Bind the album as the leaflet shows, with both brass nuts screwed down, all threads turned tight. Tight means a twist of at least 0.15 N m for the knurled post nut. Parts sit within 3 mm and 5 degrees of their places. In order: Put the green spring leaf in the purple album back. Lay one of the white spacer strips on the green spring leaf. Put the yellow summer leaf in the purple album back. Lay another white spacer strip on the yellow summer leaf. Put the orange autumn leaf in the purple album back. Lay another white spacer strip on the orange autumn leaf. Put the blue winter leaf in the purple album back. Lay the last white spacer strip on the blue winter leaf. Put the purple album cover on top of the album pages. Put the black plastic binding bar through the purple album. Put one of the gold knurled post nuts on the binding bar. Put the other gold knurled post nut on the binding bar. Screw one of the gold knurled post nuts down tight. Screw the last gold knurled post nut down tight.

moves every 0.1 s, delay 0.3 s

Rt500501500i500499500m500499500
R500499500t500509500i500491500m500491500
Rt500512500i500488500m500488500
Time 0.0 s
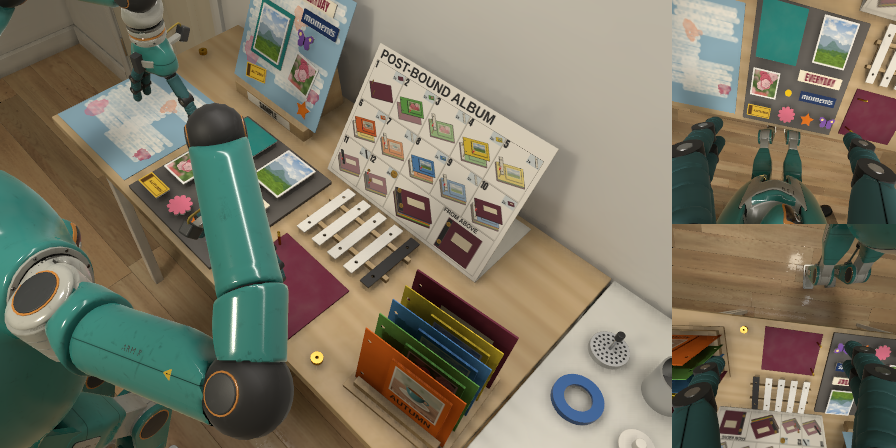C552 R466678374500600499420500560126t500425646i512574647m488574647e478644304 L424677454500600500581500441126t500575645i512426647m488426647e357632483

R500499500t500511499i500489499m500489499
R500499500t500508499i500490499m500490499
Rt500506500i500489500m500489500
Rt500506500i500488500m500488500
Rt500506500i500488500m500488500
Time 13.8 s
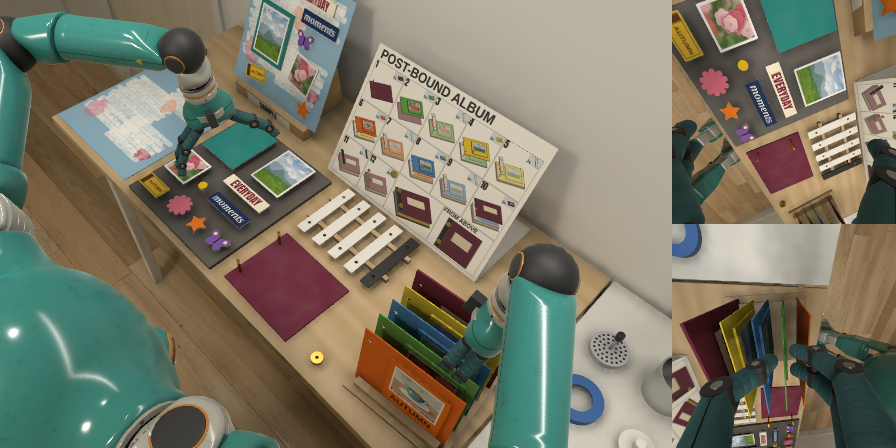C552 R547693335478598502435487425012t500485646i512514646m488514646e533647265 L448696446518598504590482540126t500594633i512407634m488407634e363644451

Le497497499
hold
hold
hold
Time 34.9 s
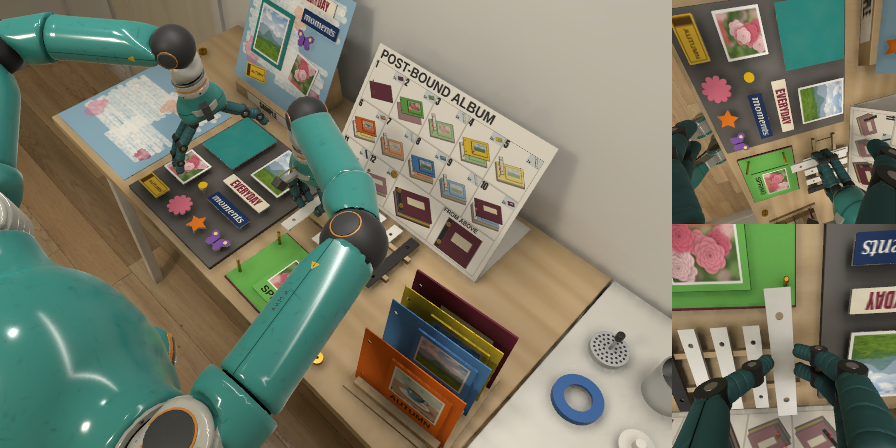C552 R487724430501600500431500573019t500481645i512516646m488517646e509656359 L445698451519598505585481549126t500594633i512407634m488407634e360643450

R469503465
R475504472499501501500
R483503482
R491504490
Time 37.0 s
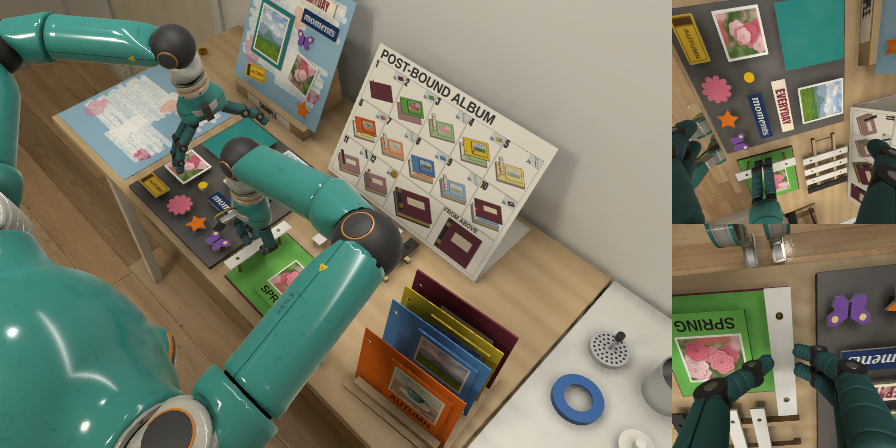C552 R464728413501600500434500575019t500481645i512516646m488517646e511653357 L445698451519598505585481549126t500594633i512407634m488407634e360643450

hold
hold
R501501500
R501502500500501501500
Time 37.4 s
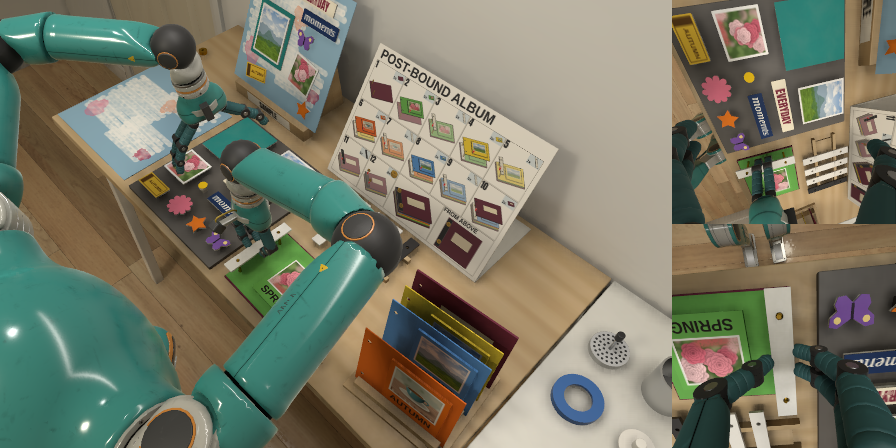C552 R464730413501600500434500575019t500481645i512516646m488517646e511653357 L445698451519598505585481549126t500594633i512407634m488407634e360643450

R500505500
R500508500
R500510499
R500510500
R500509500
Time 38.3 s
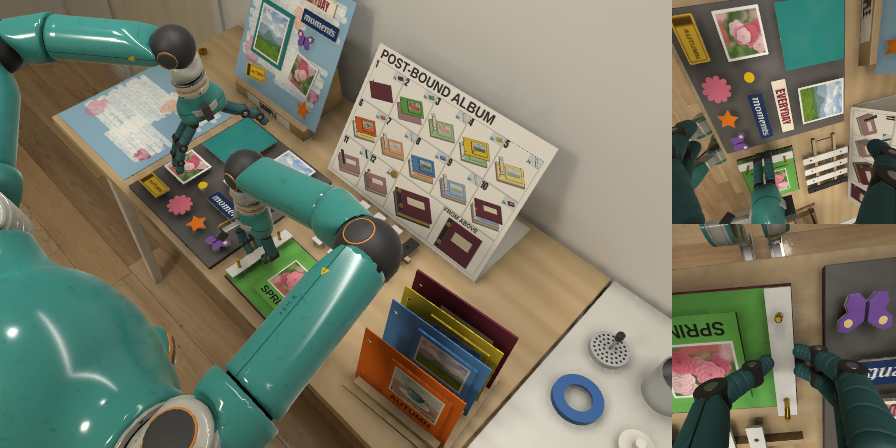C552 R465736413500600500435500576019t500481645i512516646m488517646e511657358 L445698451519598505585481549126t500594633i512407634m488407634e360643450

Rt500509497i500492498m500493498
Rt500499500i500499500m500499500
Rt500499500i500501500m500501500
Rt500498500i500503500m500503500
R500501500t500498500m500503500
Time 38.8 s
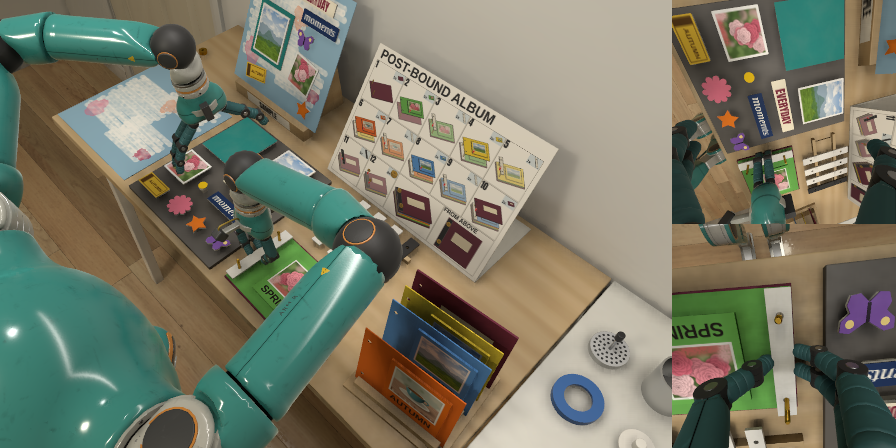C552 R465736413500600500435500576020t500480645i512517647m488517646e511657358 L445698451519598505585481549126t500594633i512407634m488407634e360643450

hold
hold
hold
R500498500t500498500
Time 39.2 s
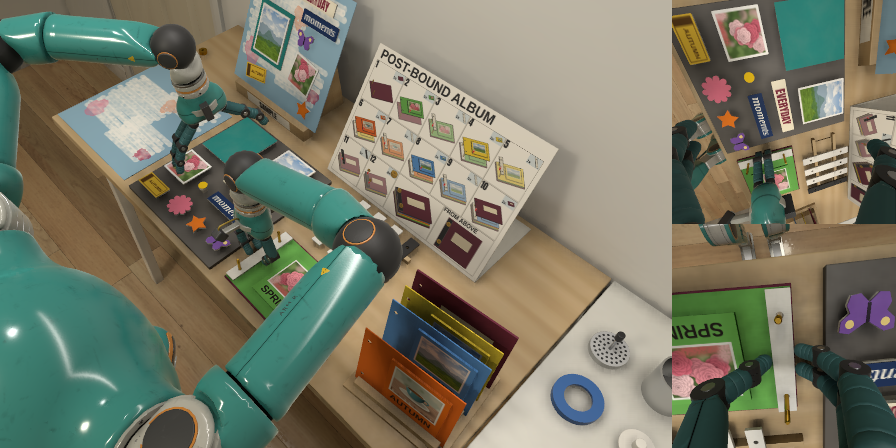C552 R464736413500600500435500576025t500478645i512520647m488520646e511657358 L445698451519598505585481549126t500594633i512407634m488407634e360643450

R500493500
R501485499500499500500t500499500i500503500m500501500
R503477498m500502500
R509470494500496500500
R517465488501491500500t500500501e514479482
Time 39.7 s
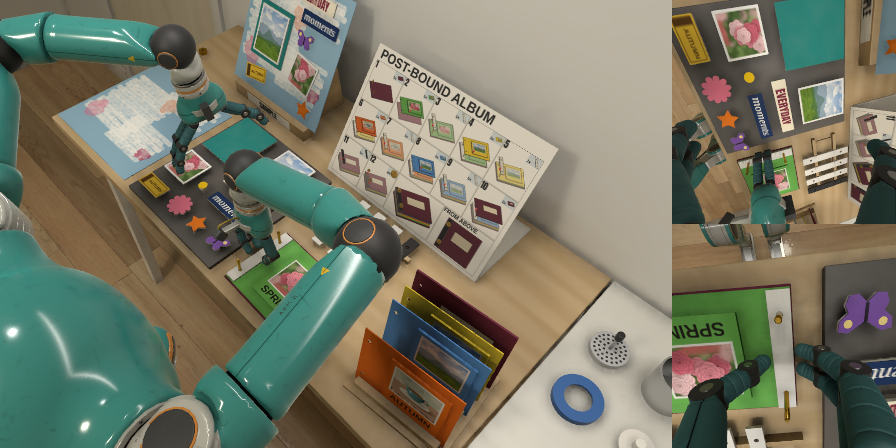C552 R464734412500600500435500576027t500476645i512520647m488521647e512656357 L445698451519598505585481549126t500594633i512407634m488407634e360643450

R527465481501486501500e523479471
R536465475502481502500e528483462
R541467472502479502500t500505500i500495500m500495500
R543468470502478501500
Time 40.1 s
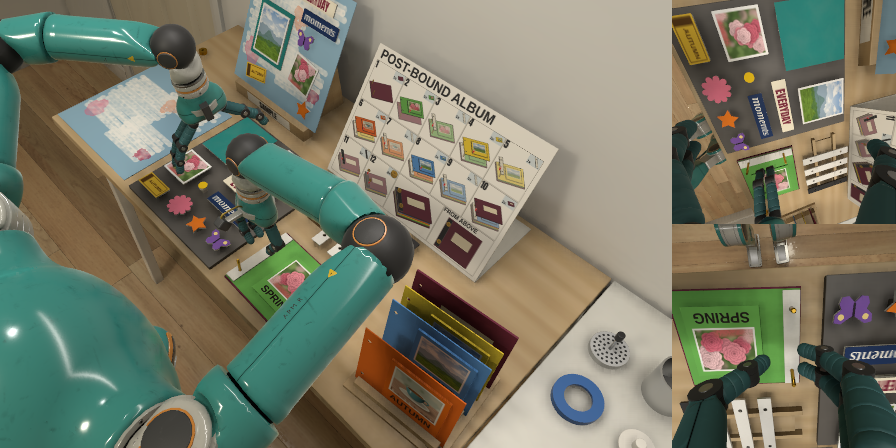C552 R470720409500600501428499569029t500476645i512523647m488523647e518648349 L445698451519598505585481549126t500594633i512407634m488407634e360644450

R545468469502477501500t500506500i500495500m500495500
R545468469502477502500t500505500i500494500m500495500e520493449
R544470470502477502500t500502499i500498499m500498499e515493451
R544471470502477501500t500508497i500493498m500493498
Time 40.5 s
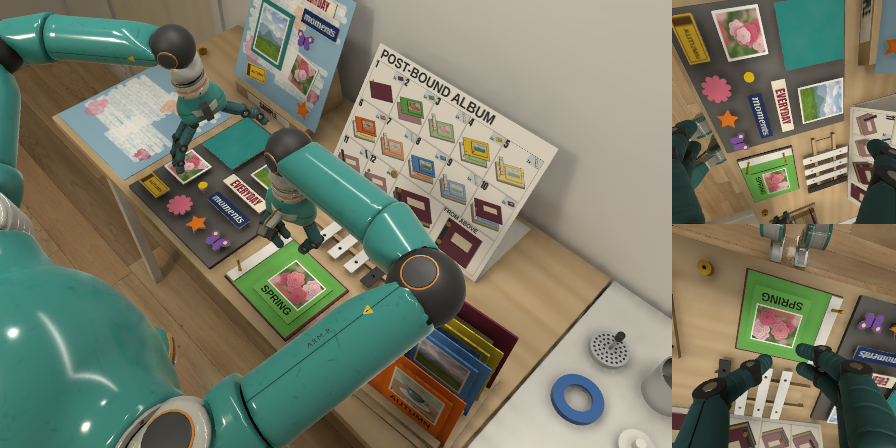C552 R488705396496600505410495542021t500480646i512519647m488519647e531643327 L445698451519598505585481549126t500594633i512407634m488407634e360643450

R544475470502477501500t500503499i500498499m500498499
R544483470502476501500t500508497i500493498m500494498
R544490471502476501500t500512495i500490497m500491497
R545496471502477501500t500499501i500500501m500501501e502504466
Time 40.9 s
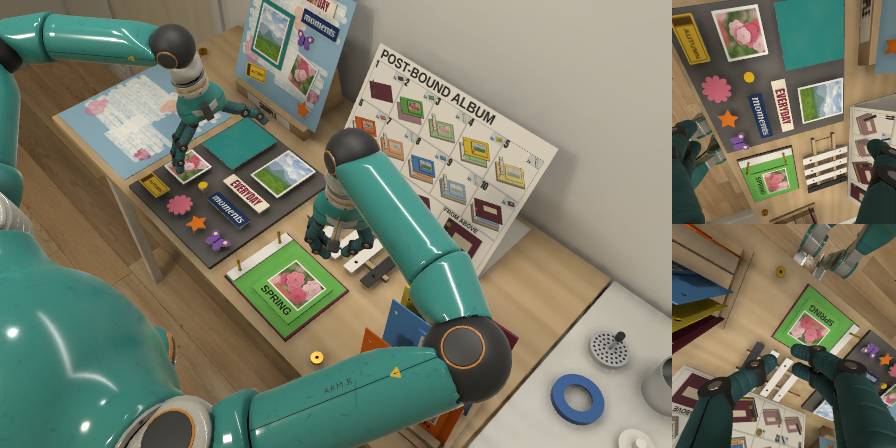C552 R508692382491599506401491508010t500487644i512513646m488514645e537642306 L445698451519598505585481549126t500594633i512407634m488407634e360643450

R545499470502477501500t500492503i500505502
R544500470502477501500t500490504
R543501472502478501500
R541502474502479501500
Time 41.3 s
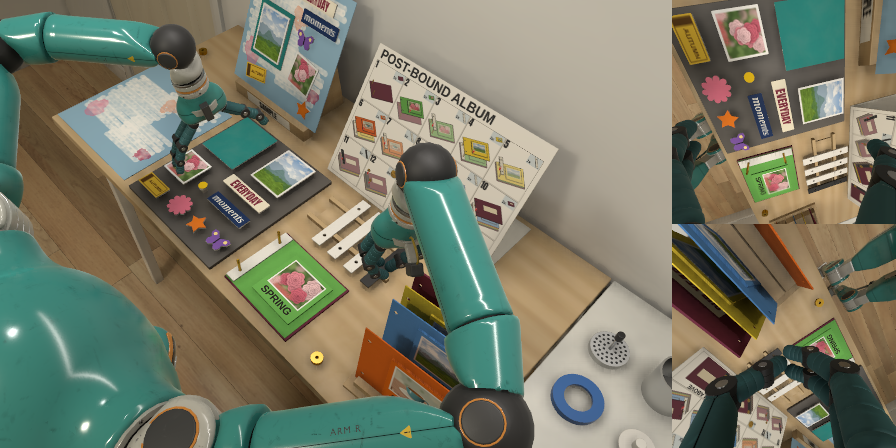C552 R527688369486599506404488473000t500492642i512509645m488510645e538645290 L445698451519598505585481549126t500594633i512407634m488407634e360643450

R536505476502481501500m500501501
R532508479502483501500
R527509482502485500500e499501493
R521509486501488500500
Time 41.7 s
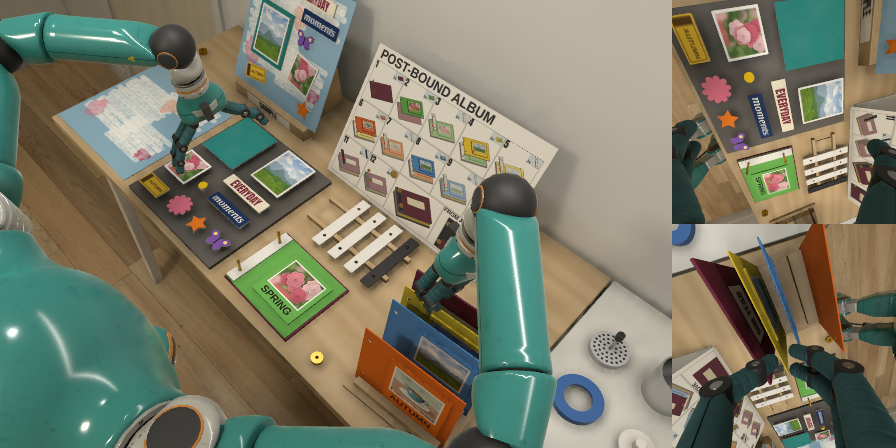C552 R545689356482598504418487444011t500485645i512513646m488513646e538648282 L445698451519598505585481549126t500594633i512407634m488407634e360643450

R515506490501492500500
R510505493500495500500
R506503496500497500500
hold
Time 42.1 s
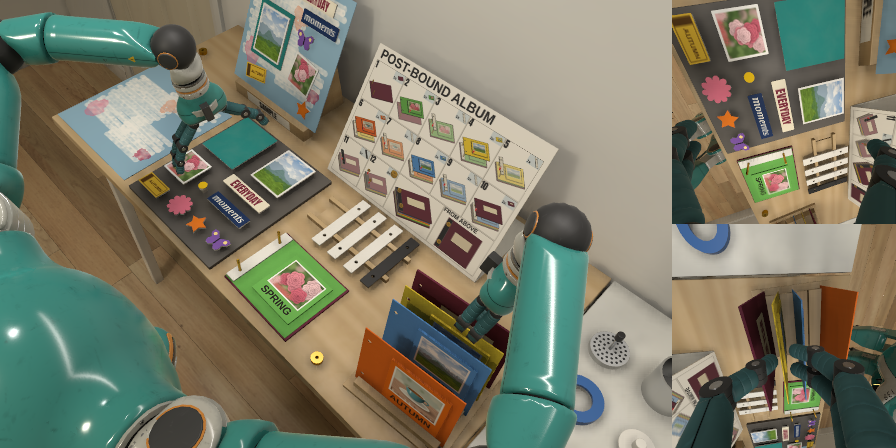C552 R556692348479598503432488428012t500485645i512513646m488514647e537649280 L445698451519598505585481549126t500594633i512407634m488407634e360643450

hold
hold
hold
R500504500
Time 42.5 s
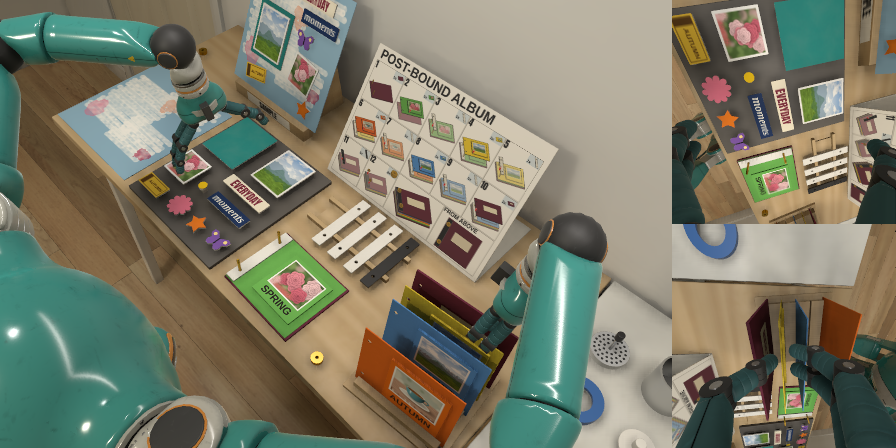C552 R558693347479598502435488425012t500485645i512513646m488514647e538649280 L445698451519598505585481549126t500594633i512407634m488407634e360643450

R499507499
R499511499500500499500
R499513498
R499513498
R499512499
